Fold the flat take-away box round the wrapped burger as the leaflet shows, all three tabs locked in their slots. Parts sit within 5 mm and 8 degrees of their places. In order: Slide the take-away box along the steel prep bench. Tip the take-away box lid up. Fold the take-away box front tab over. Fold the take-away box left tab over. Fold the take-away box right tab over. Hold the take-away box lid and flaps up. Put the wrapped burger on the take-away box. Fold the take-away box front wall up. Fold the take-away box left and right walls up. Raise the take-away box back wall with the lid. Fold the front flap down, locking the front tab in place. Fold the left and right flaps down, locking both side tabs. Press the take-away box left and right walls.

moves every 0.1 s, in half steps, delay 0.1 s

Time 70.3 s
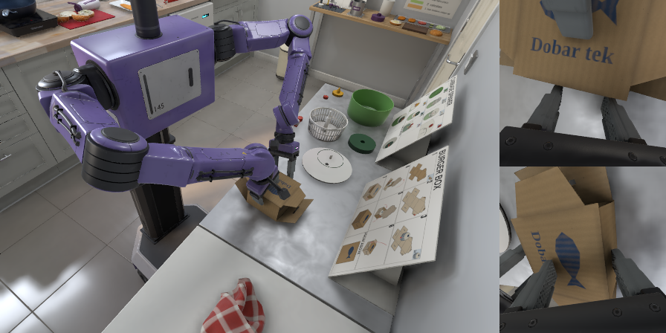C544 R527668394525591532445541427077e449581335 L541674416505591460423530557055e549585512

L518488521
L517488520
hold
hold
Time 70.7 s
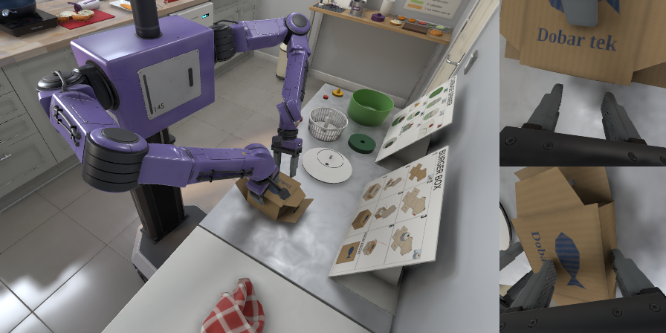C544 R527668394525591532445541427077e449581335 L544673419505591459424529557055e547585516

hold
hold
hold
R492486495 L519480497
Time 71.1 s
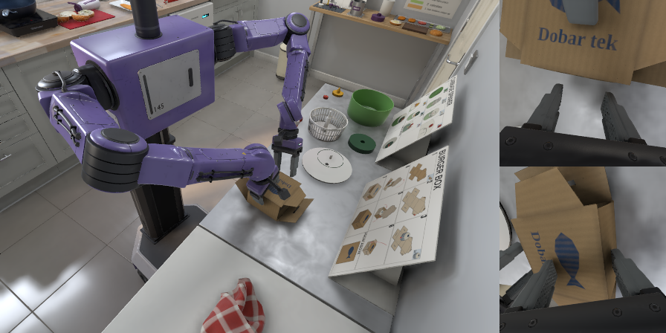C544 R527668394525591533445541427076e449581335 L544673419505591460424529557055e547585516

R482474490 L541458490496498498500
R464462488501500497500 L574430472473492487500
R449462490501502494500 L591416454445488473504
R433470500502504489500 L591422438427494463500
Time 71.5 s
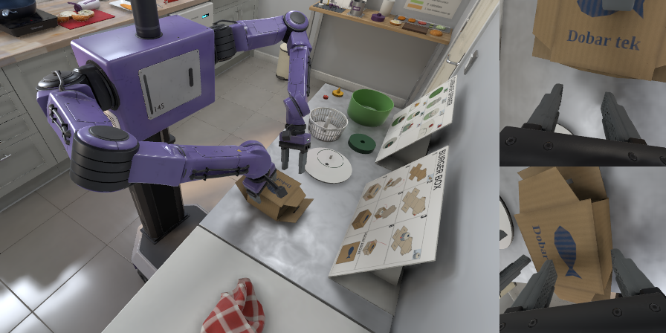C544 R522663392527591533445542428076e444577332 L555663415512585448424541550059e544585522

R427482508503506486497 L573440432425508460500
R431492515502506485500 L546462435437522464500
R441496516503504486500 L527478442449534468500
R450498518501504487500 L517486449459542469505
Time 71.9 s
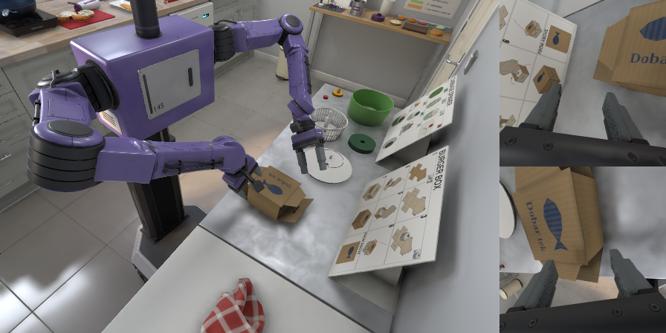C544 R510660394536587533447548430073e435573327 L565654404521554419440573533059e543590524

R449498528503504486500 L513492449466560465500
R447500543503506482496 L508496445473580461503e528524444
R456502561504506481500 L504500443487598456500
R468504573505508478500 L500512443505608456503
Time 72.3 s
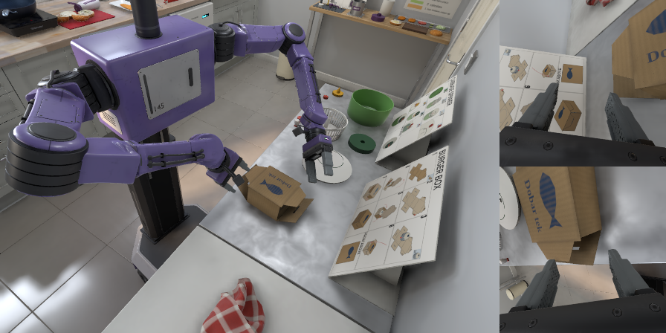C544 R501660401545583533450554432069e430575325 L567653394493537407474589537067e547594516

R488506579505508478500 L502520447525608458500
R498508579504508481500 L502530451538602459500
R511518566504506483500 L497542454547588465500
R517532549503504486497 L488556458549574473500
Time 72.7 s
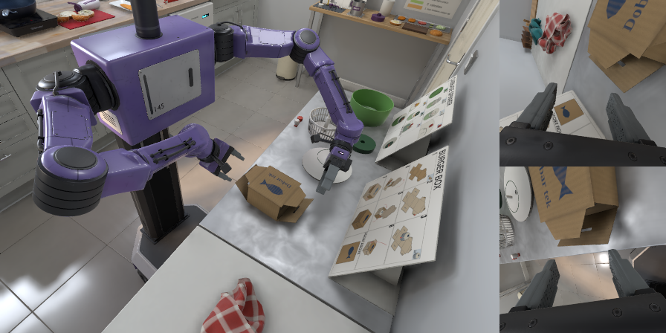C544 R500662414556576532454561436069e437587326 L567658385453558433524581554070e554589486

R521540525 L475562464539548483500
R519538507 L468560473522524490500
R514526496 L473544484
hold
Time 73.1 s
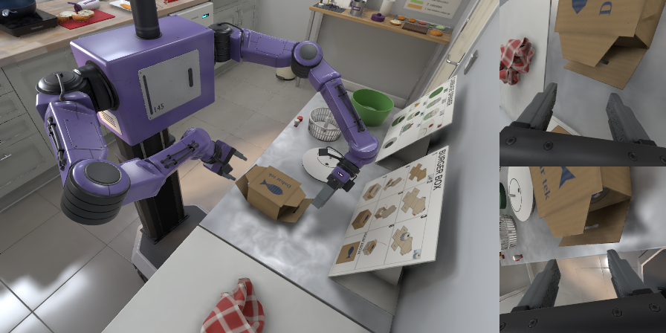C544 R503668417559574532455563437066e440594328 L563668380446571456542569559070e552591468

hold
R500500500
hold
hold
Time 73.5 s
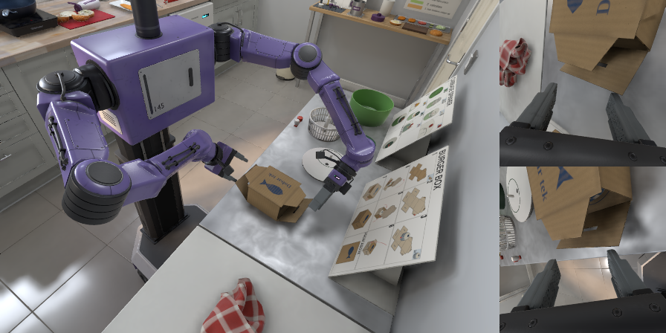C544 R504668417559574532455563437066e440595328 L562669380446572455542569560070e551591467

hold
R505500497503504501500 L494498506498504497500
R509500492501504502495 L488496510500506493493
R515496486489498505500 L481492515514498489500
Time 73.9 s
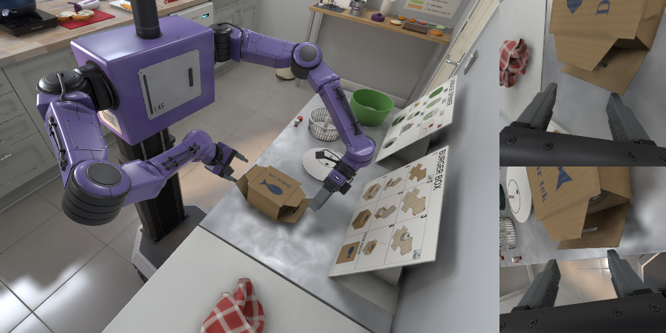C544 R504668416559574532454564438063e440595328 L562669381447572456544568559062e552590468

R517492482474486507497 L477488517532488487500e498440501
R519490481464476506500 L478488521543476489497e494432494
R520492480464472504500 L477490524543470494500
R522494479470470498500 L476494525534466502500
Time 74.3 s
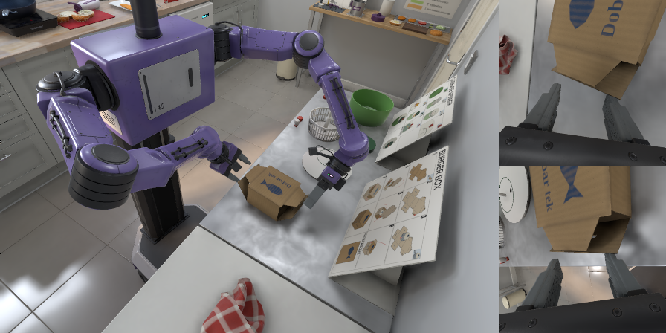C544 R508667413554581525460550423060e446583332 L558667384456583467540551576060e551580468

R522498479479470492505 L475498523524468511505
R523502481491474486500 L476502522512474519500
R520504483501478483500 L479504518500482522500
R515504486505488485500e478516481 L487504513
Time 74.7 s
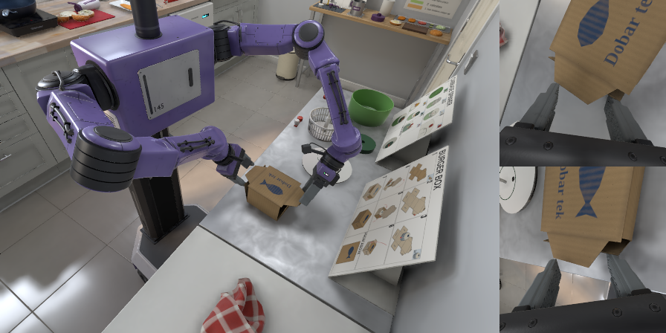C544 R511667410555579527477546414065e446580333 L554667388454583468523546586065e551576471

Re490506492 L492504505
L497500502499500503500
hold
hold
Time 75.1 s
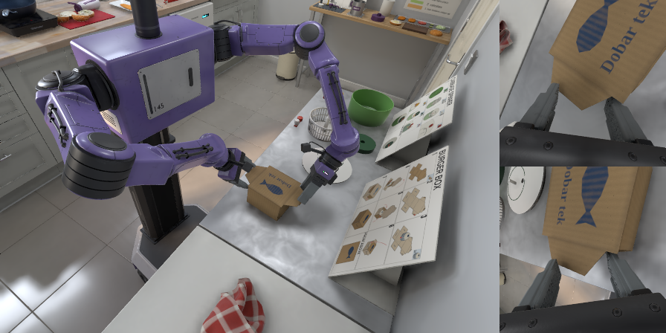C544 R512667409557577529480548414065e444581331 L553667389452581466520548586065e552577473

hold
hold
R503502501503502501500 L497504499498504501500
R504506500504504502496 L496508500500508500496
R504514500490502511500 L497516499514506496500
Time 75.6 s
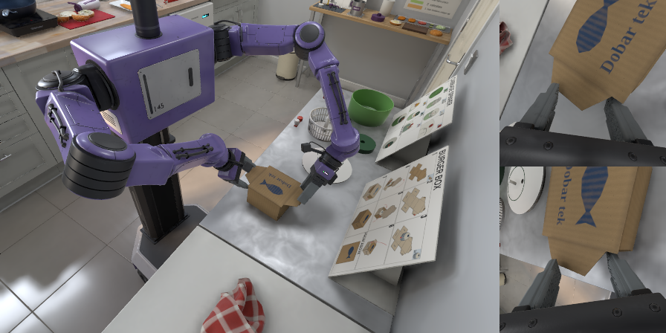C544 R513668409557577530479548415061e445581331 L553668389451581467521548585061e552578472

R501520497474498519497 L500520500529500489497
R499522498468498525500 L500522500531502485500
R499520498476506525497 L499520503525508484497
R501518502485522524500 L498518501514524481500
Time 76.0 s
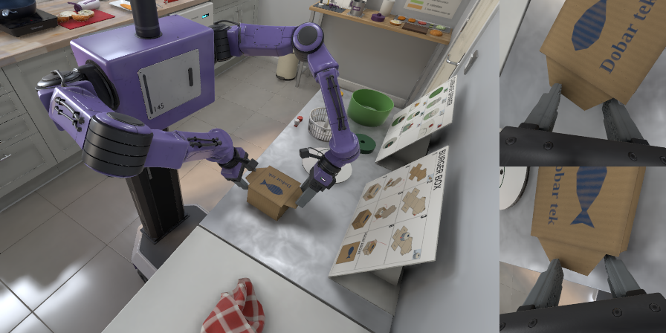C544 R513671409547586518474533409055e453573341 L552671389456588481526533591055e549576463

R501516502495534522500 L496516498507536481500
R504514502505540518500 L495516496498542485500
R507512500510540512500 L493514497491540489500e501512497
R509508499510534508500 L493508500488534493500
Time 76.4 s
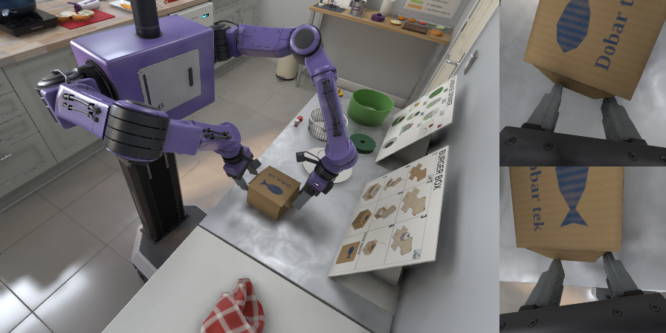C544 R513674409539592509452529417055e458574345 L552674389462592490548529583055e547576459

R508504497508526505500 L492504503491526494500
R506502498502516503500 L493502504497516495500
R505500497 L493502504
R505500497 L493500504502502499500
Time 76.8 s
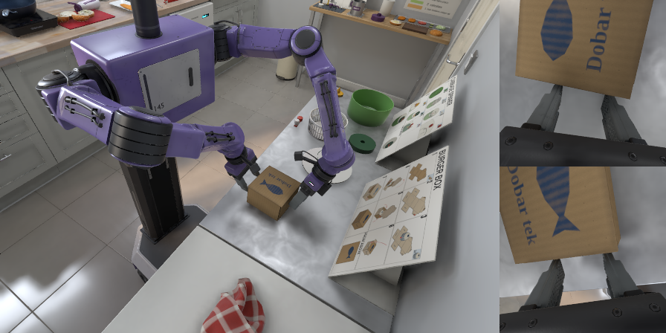C544 R514674409538592507441529425055e458576345 L551674389464593492559530575055e548576459

R506500494500498500500 L495500503503498501500
L496500505
R506500494 L495500503
L495500503500500500500
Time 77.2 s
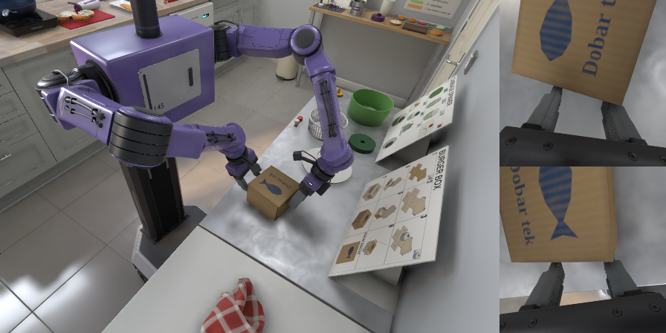C544 R515674408537592507442530424055e458576345 L550674389464593492558529576055e548576459

hold
hold
hold
R486488500 L514486503
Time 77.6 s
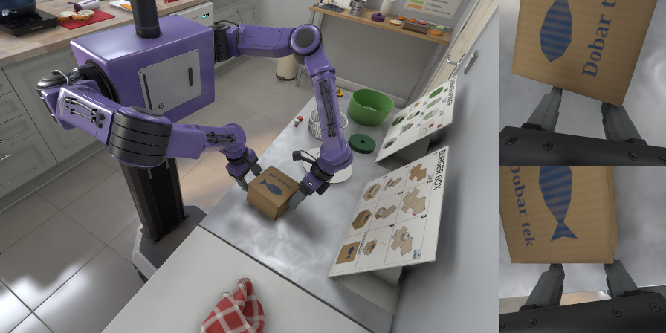C544 R515674408537592507442530424055e458576345 L550674389464593492558529576055e548575460

R465472496499502498507 L533468507501502502506
R444448476 L553442531
R439432449500500500505 L560428557500500500506
R441426429498500501500 L558422577500500500500
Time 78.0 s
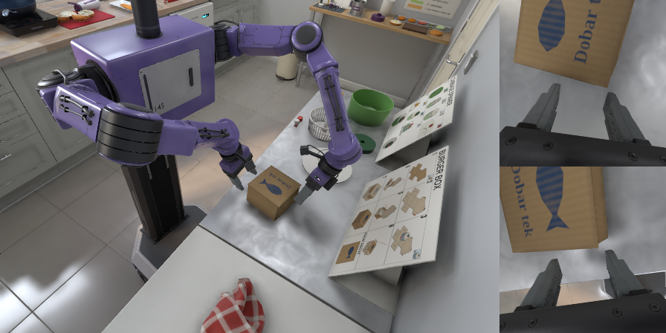C544 R508667404538592507442530424067e452570340 L558667394464593492559529576067e548572464

R446428426498500501503 L553424580500500500503
R455440436 L542436570
R466454450 L533450555e502480551
R479472471 L520472532
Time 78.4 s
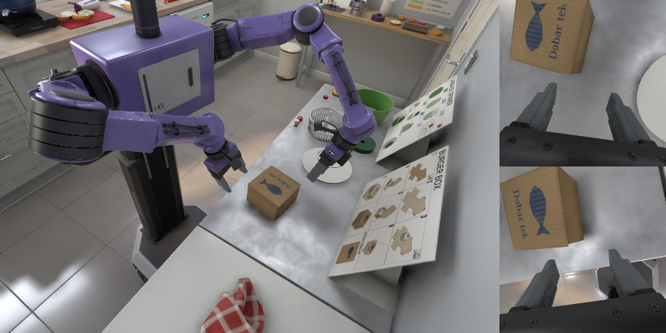C544 R499656393538592506442529424070e436562332 L566655406464593492559530575070e549565476

Re479486497 L510488515
hold
hold
hold
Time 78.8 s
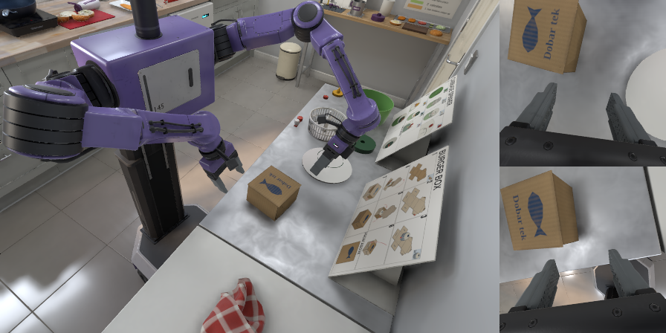C544 R498654391538592506442529424070e433560331 L567653408464593492559529576070e549565478

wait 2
R499500498
R498500497
hold
R499500498
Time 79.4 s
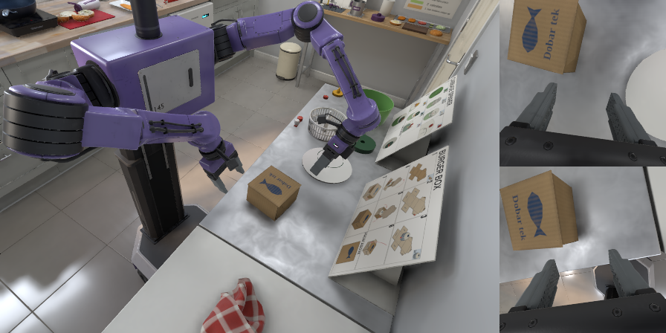C544 R498654391538592506441529424070e433560331 L567653408464593492559529576070e549565478

hold
hold
hold
hold
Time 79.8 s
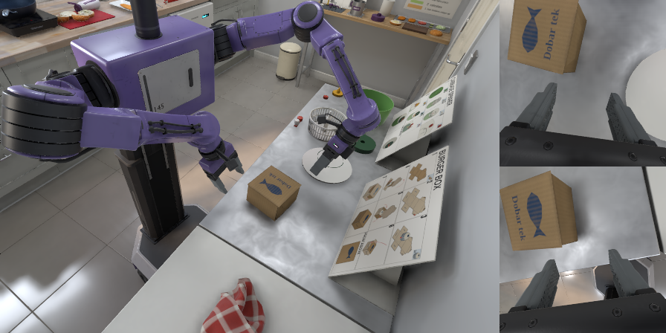C544 R498654391538592506442529424070e433560331 L567653408464593492559529576070e549565478

hold
hold
hold
hold
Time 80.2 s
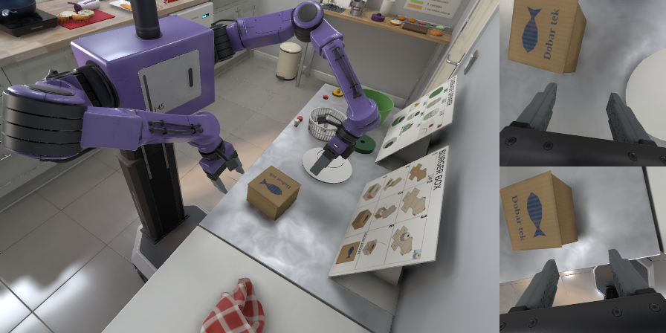C544 R498654391538592506441529424070e433560331 L567653408464593492559529576070e549565478

done
